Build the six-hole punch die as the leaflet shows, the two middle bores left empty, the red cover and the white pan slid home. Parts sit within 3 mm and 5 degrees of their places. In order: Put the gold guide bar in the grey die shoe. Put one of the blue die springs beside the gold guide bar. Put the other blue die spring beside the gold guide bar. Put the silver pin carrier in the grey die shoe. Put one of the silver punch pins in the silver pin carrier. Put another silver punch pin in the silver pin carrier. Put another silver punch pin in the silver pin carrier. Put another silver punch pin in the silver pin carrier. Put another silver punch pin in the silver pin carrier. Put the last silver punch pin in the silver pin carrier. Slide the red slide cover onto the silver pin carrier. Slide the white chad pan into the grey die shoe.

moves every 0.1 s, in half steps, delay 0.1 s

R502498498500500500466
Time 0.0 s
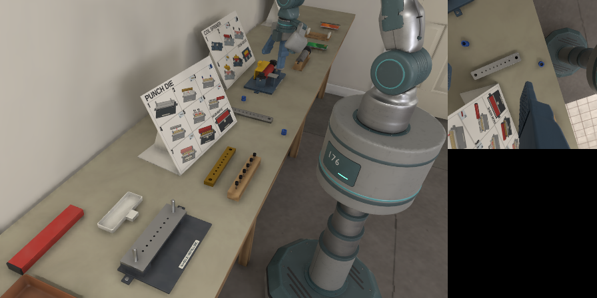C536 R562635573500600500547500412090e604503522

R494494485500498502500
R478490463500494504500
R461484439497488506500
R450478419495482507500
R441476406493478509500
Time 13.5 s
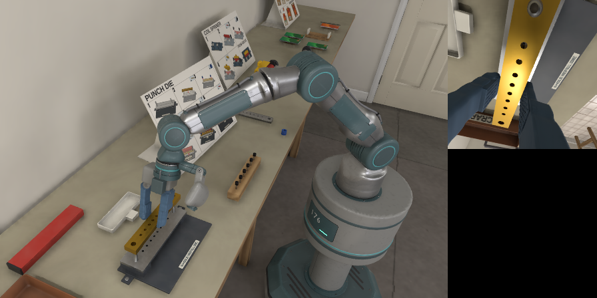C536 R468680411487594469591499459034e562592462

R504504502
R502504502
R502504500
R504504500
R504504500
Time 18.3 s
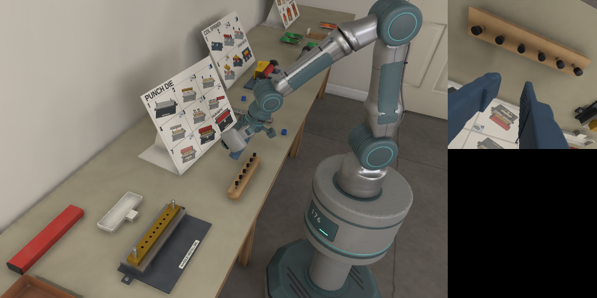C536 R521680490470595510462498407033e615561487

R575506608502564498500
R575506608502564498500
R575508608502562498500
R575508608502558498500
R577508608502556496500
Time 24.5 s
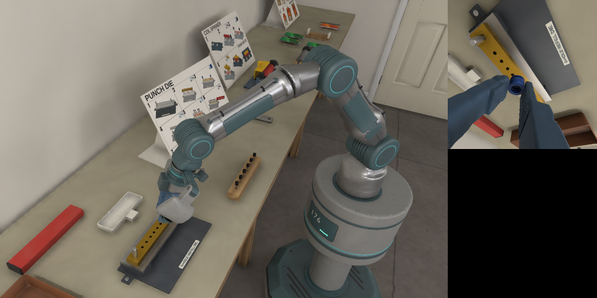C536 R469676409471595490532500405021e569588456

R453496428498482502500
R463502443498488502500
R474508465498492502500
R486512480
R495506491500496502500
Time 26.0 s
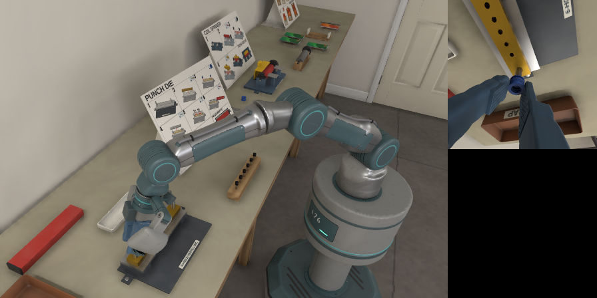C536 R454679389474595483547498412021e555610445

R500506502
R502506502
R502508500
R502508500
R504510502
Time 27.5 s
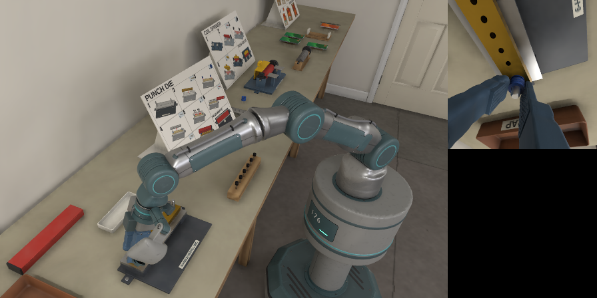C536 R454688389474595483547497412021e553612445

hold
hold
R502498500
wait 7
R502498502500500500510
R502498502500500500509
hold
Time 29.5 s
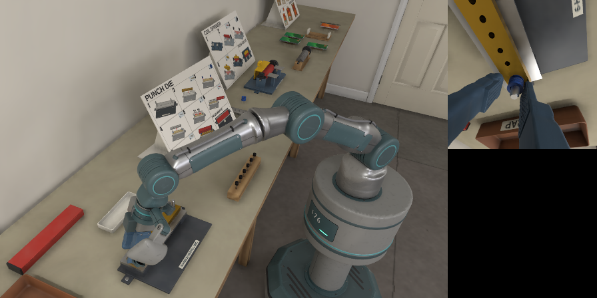C536 R454688388474595483547497412030e553612445

R503458504
R505456511500502500500
R510452535500506500500
R516450564500510500503
R522466595500512500500
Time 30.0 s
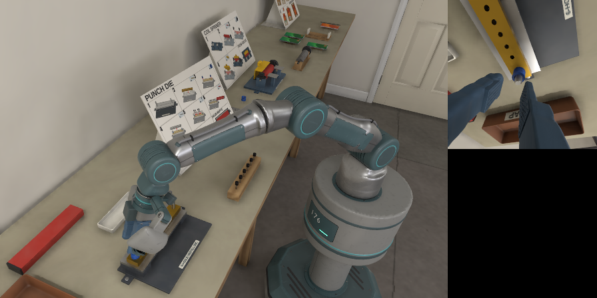C536 R455678391473595484545497411030e556607447

R530490617500514500500
R535504627500516500500
R539508626500518500500
R541508624502520500500
R545506623502520500500
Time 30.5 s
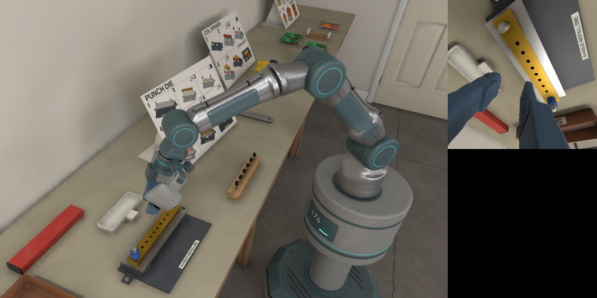C536 R463676422471595486532496405033e567587463

R547504623502520500500
R547504623502522500500
R547504621502524500500
R549502621502524500500
R551500621502524500500
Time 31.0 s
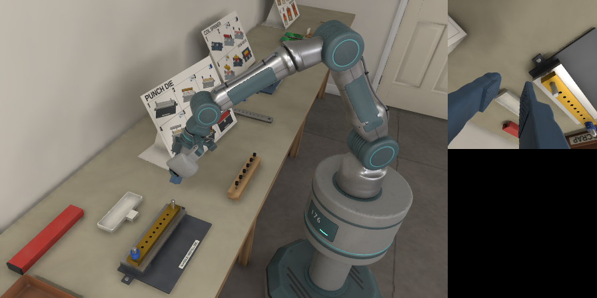C536 R475678455468594493512497401033e579575477

R551500621502524500500
R551500621502526498500
R551500621502526498500
R551500621502526500500
R553498622502526500500
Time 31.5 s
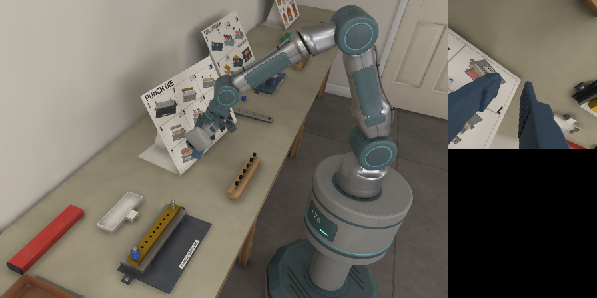C536 R489679488467594500489497401033e591568488

R553498622504526500500
R551500621504528500500
R553500622502528498500
R553498622502526498500
R553500622504526500500
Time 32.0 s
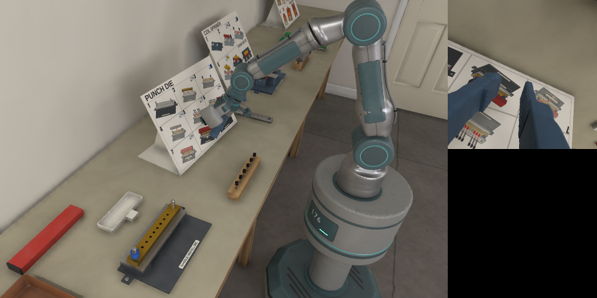C536 R503680521467594509465497406033e599565496

R553500622504526500500
R553500624504526499500
R553500624504526499500
R551500621502524498500
R553498624502524500500
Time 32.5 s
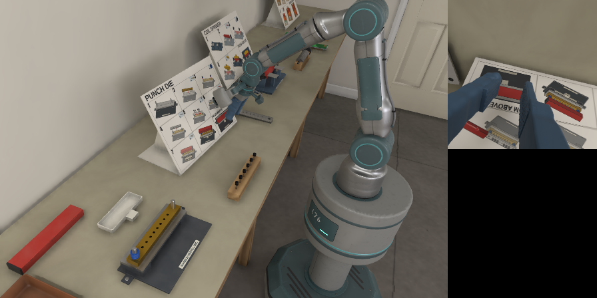C536 R517681553470594518444498417033e603565504

R553500624504522500500
R551500623504522499500
R549502625502522498500
R547502627502520498500
R543504626504518499500
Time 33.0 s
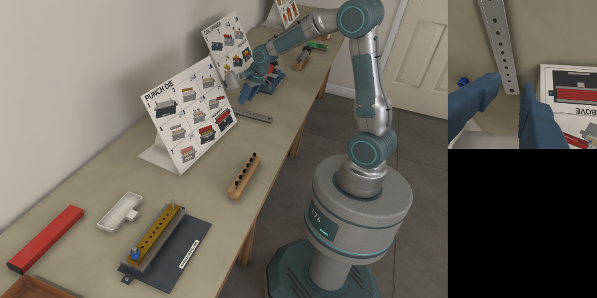C536 R531681586475594523428498430033e603568516

R537506624504516500500
R526508614502514500500
R511510602502512500500
R484514577504510499500
R465516552504508499500
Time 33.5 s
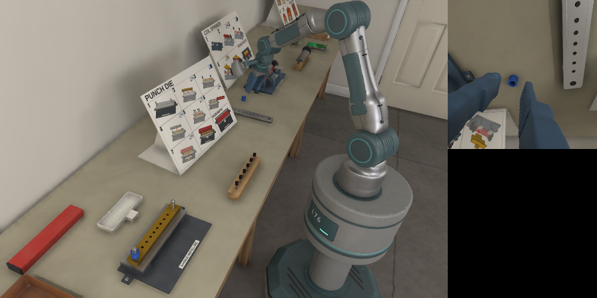C536 R539684617478594527419499441033e600576533

R464512530502504500500
R475508519
R489502509502502500500
R498500502
hold
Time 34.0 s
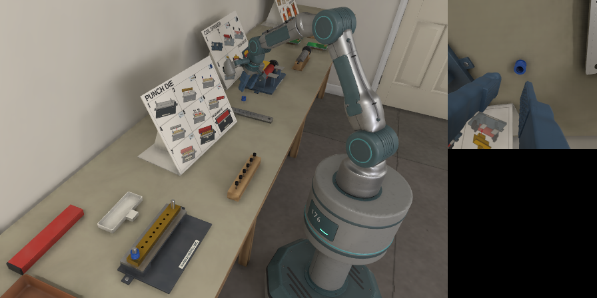C536 R532687626480594529417500444033e594583540

hold
R500522500
R498546500
R496554500
R498544500
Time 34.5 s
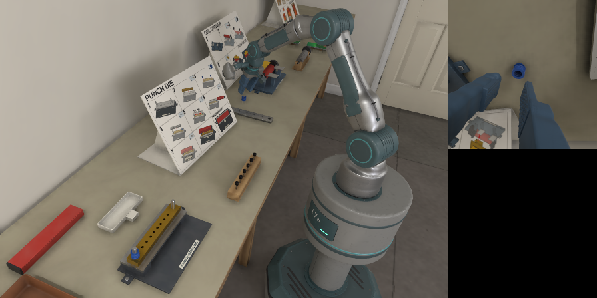C536 R532693626481594529417500445033e592585541

R504530500
R506520501
R506508501
hold
R504506500500500500467
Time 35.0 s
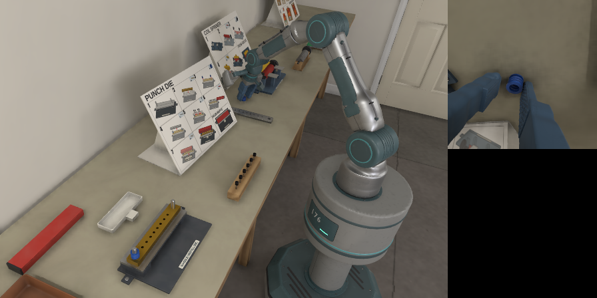C536 R531700627480593530417500445033e591587544

hold
hold
hold
hold
hold
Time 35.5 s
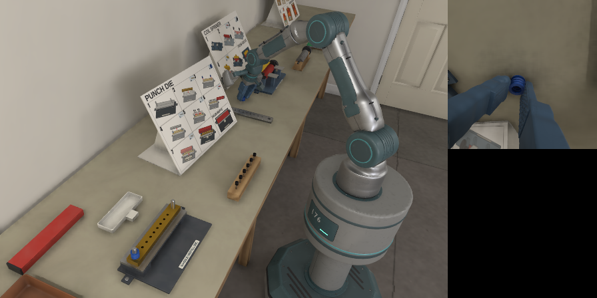C536 R531700627480593530417500445019e591587544

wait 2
R504492499500498500500
R509478495
R523464481500498502500
R539464461500494500500
R551468434500490500500
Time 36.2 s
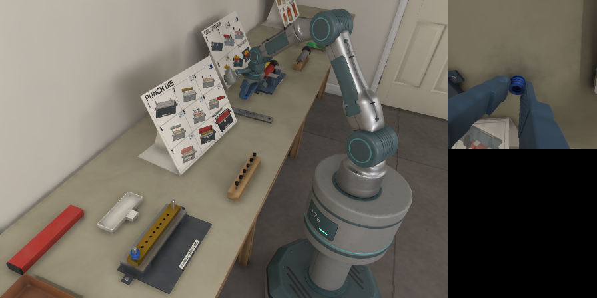C536 R534696624479593529418499443019e593584542

R552472408500486500500
R530474387498484500500
R501478375498482498500
R480482373498480498500
R467482373498478500500
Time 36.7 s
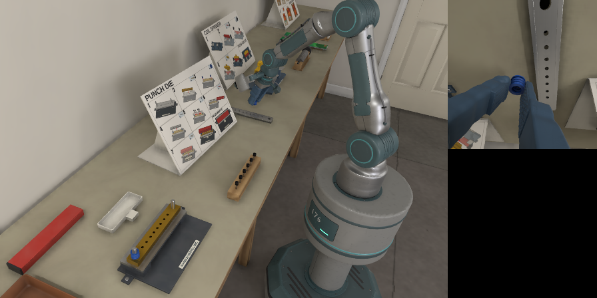C536 R541689596475593527427500432019e603571524

R459482376498476500500
R453482377498476500500
R447482376496474501500
R445484378496474501500
R445486378498472500500
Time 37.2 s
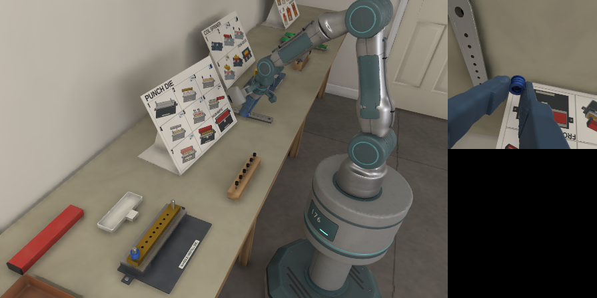C536 R529685563470593520444500417019e606565508

R442484380498472500500
R443484378498472502500
R443486378498472502500
R445486378498472502500
R445486378496472501500
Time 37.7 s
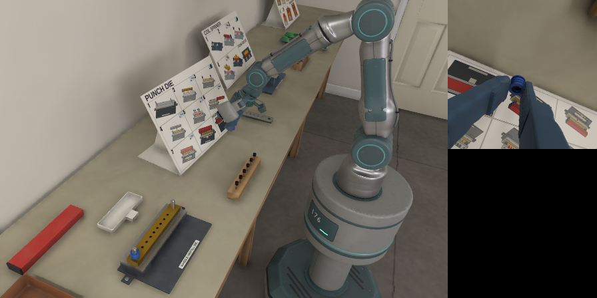C536 R514682531467593513466501406019e606564498

R445486376496470501500
R447488375498470500500
R447488375498472500500
R449490375498474502500
R451490375498474502500
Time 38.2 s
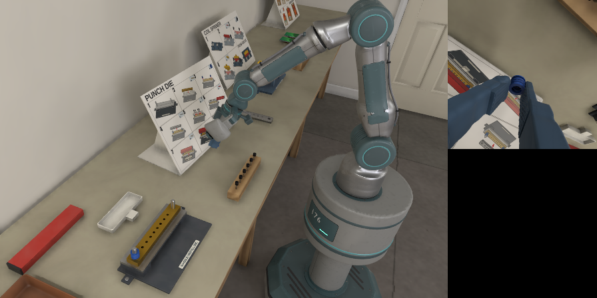C536 R500680499465594504491500400019e600565491

R451490375498474502500
R451490373498476502500
R453490373498478500500
R455492374498478500500
R455492375498480502500
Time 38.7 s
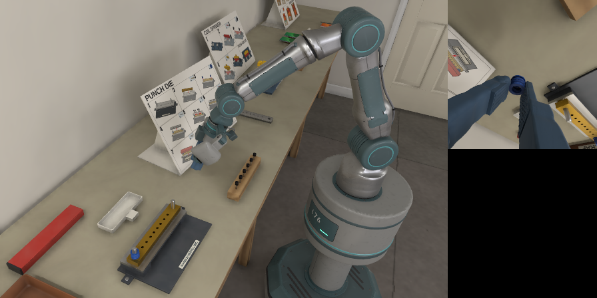C536 R487678466465594496513501401019e591568482

R460494386498484502500
R466494397498486502500
R470494414498490502500
R476494433498492500500
R484496452498494500500
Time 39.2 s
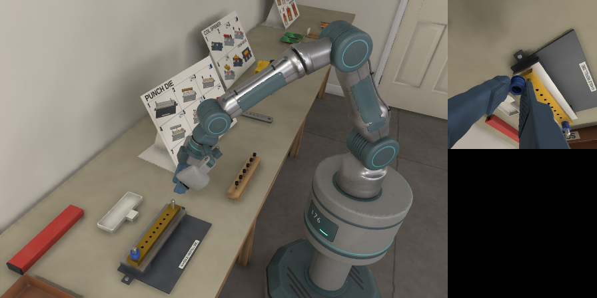C536 R477677439466593491525500403019e581575472

R492498469
R498496484
R499496494
hold
hold
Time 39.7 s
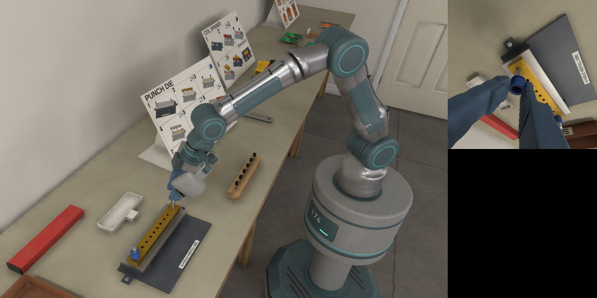C536 R475677433466593490527499404019e578577468

hold
R500502500
R498506500500500502500
R496506500
R496504501
R494504501
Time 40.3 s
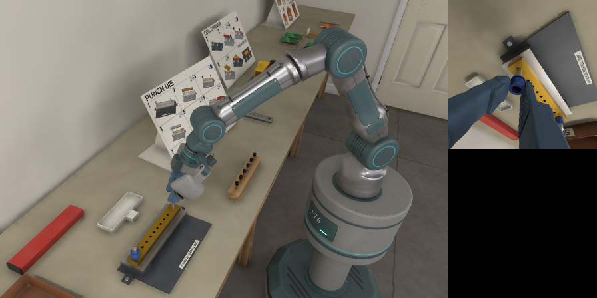C536 R474678433465593490527499404019e577578468

R494506499
R498506500500498502500
R500508500
R500508500
R502508500
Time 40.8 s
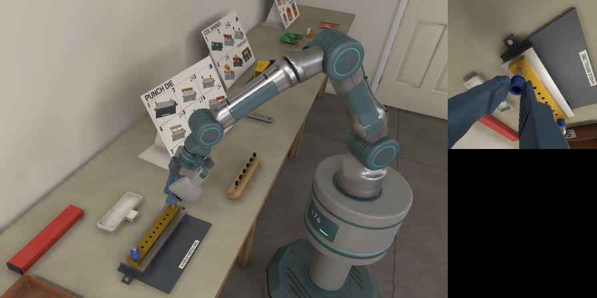C536 R473681433465593489528500404019e576579468

R502508500
R502506500
R502508500
R502508500
R502508500
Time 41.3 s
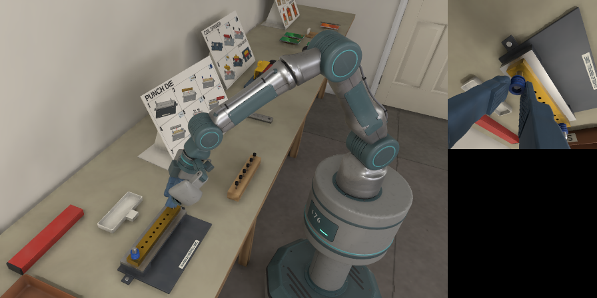C536 R472684433465593489528500404019e575580467

R502506500
R504508500
R504508500
R502508500
R502508500
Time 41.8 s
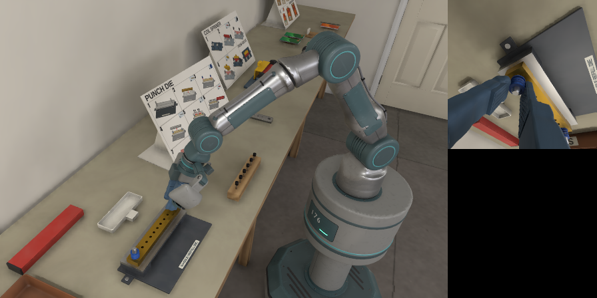C536 R472686433464593489528500404019e574580467

R504508500
R504508500
hold
hold
R502498500500500500500
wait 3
R502498500500500500510
hold
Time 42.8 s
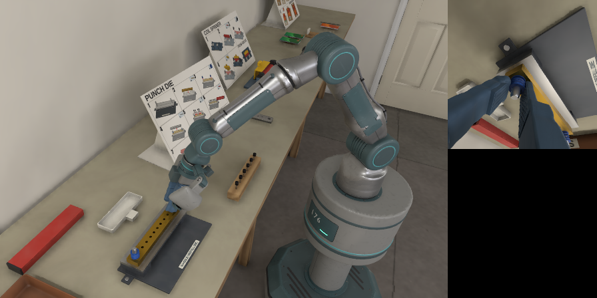C536 R472688433464593489528499404019e573581467

hold
hold
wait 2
R502498498
R504496497
R504480497502502498500
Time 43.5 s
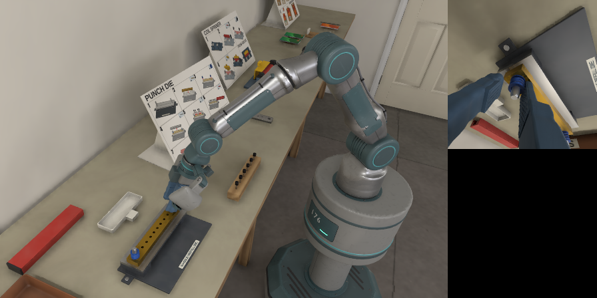C536 R472688433465593489528499404029e573581467

R504460500
R505440511500502500500
R511430528500504500524
R527436562500508500500
R541452594500510500500
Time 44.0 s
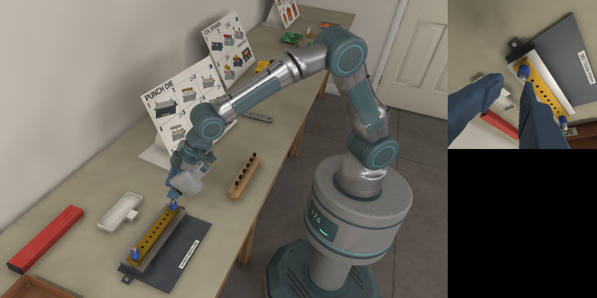C536 R474675437465593491525500403029e578577469

R546474615500512500500
R550496619500514498500
R551510621500516498500
R551512621502516498500
R551512621502516498500
